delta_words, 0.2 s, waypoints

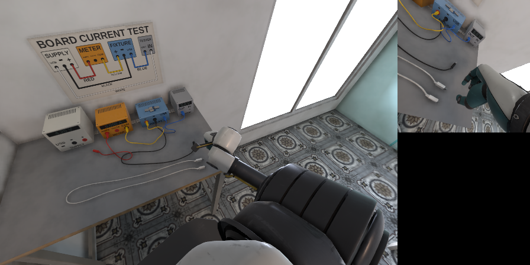R 48 619 436, 0 100 0, -29 0 96, 16, tips 15 25 124, 15 69 125, 6 43 74, -10 40 66, -22 39 60. Base. Head -40 49. Camera 685, 0 75 66, 100 0 0

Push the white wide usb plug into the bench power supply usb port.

R right 1 down 7 away 2 tipaway 0 close 5t501505500i500496500m500500500r500500500l500500500 B500500500
